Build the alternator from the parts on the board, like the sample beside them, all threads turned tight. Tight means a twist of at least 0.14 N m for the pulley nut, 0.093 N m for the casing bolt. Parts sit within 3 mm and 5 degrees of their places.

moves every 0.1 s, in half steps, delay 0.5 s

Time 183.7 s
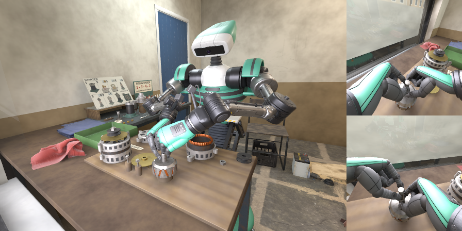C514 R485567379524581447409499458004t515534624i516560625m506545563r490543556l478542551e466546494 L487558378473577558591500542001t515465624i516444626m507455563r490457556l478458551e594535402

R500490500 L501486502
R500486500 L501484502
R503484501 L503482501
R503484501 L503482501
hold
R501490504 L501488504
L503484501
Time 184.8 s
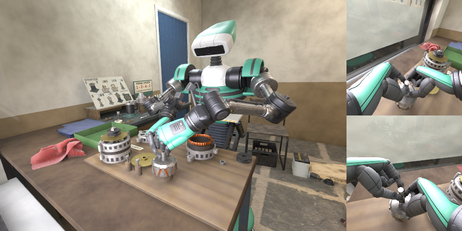C514 R485565379524582447409500458004t514534624i516560625m506545563r490543556l478542551e466545494 L487556378474577558591500542001t514465624i516444626m507455563r490457556l478458551e594535402

R501472504 L503468501
R501464504 L503462503
R505458507 L507454506t508465482i508536479
R510456513t506536481 L511452511
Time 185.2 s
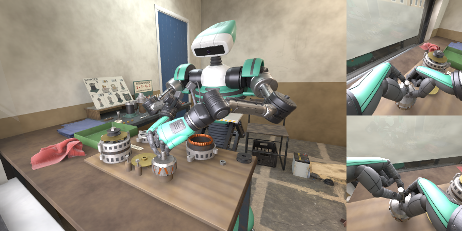C514 R485565379524582447409499458004t515534624i516560625m506545563r490543556l478542551e465545494 L487555378474577558591500542001t514465624i516444626m507455563r490457556l478458551e594534402

R520454524e491486499 L521450522e527488492
R528458534e491488504 L530454533e542492492
R539464545e492494507 L540460542e552498495
R546470551e495500509 L547466548e557504497
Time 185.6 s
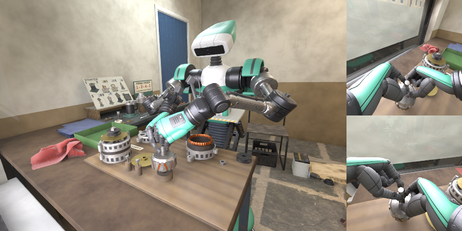C514 R485560379524581447409499458004t515534624i516560625m506545563r490543556l478542551e465544493 L487550378473577558591500542001t514465624i516444626m507455563r490457556l478458551e593533401

R549476554500498500500e497504508 L550472551e559506498
R547480555e498506507 L549476554e558504501
R547482555e500504504 L549478554e557500503
R548482556e501504502 L549478554e558498505
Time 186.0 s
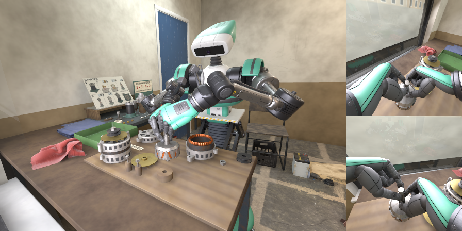C514 R490552384524581447409499458003t515534624i516560625m506545563r490543556l478542551e464541492 L491543382473577557591500542001t514465624i516444626m507455563r490457556l478458551e598531400

R550482556e504504499 L549478554e556498506
R550482556e507504495 L551478553e555496509
R549482554t507536482e508502493 L551478553t509465482e554492511
R547484555e509502490 L548480552e554490511
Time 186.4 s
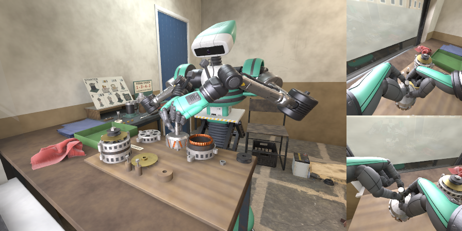C514 R499548394524581447410499457003t515534624i516560625m506545563r490543556l478542551e463542494 L501539393473577557591500542001t514465624i516444626m507455563r490457556l478458551e610532400

R544486552e511504489 L545482549e550490513
R542490548e513504489 L542486546e546490514
R538492541e513504489 L538488541e544490513
R534496536e511506489 L534494536e539490513
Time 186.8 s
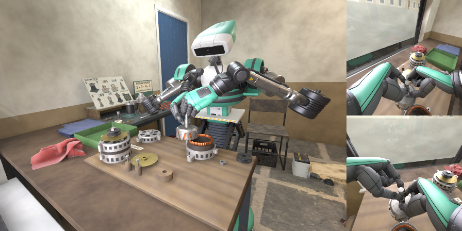C514 R509545405524581447410499457003t515534624i516560625m506545563r490543556l478542551e464543494 L511536403473577557591501542001t514465624i516444626m507455563r490457556l478458551e622532401

R527502530e510508492 L529500530502502499500
R520506524e507508497 L522502524
R513510516e504506500 L515506516
R508510510 L508506510
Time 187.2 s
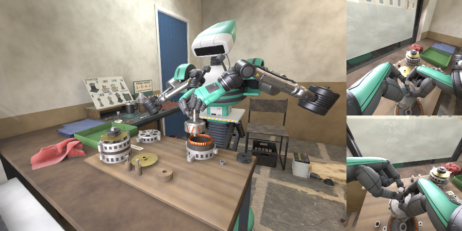C514 R518543415524581447410499457004t515534624i516560625m506545563r490543556l478542551e466544493 L520534413473577557591501542001t515465624i516444626m507455563r490457556l478458551e632530404

R504506505 L504502505
L503496501
hold
hold
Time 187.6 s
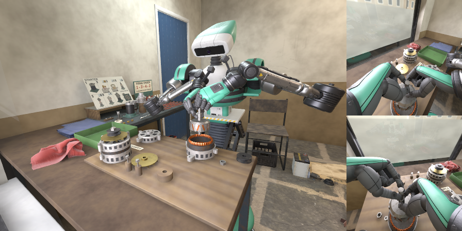C514 R523544420524581447410499457004t516534624i516560625m506545563r490543556l478542551e468545491 L525535419474577558591500541001t515465624i516444626m507455563r490457556l478458551e639528406

hold
hold
hold
hold
